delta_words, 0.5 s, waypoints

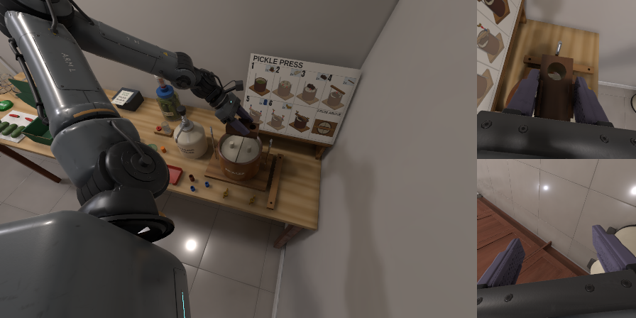R -145 954 -278, -64 77 -7, 76 64 11, 94. L 30 530 487, 68 70 -19, -27 0 -96, 48. Base. Head 75 57. Camera 1612, 0 84 54, 100 0 0

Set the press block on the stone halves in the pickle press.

R up 1 L left 10 down 68 away 2 tipaway 0 close 10 B500500500 E499500
